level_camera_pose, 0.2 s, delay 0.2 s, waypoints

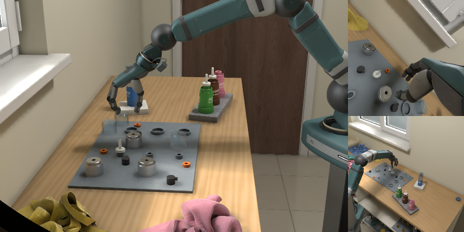R -141 486 1344, 1 100 0, -100 1 -3, 40, tips 15 19 124, 24 74 126, 6 74 126. Base. Camera 1411, 0 35 94, 100 1 0
R465621586501600500400501497040t500500500i500500500m500500500 B500500500

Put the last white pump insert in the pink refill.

R461630568500600500401500487040
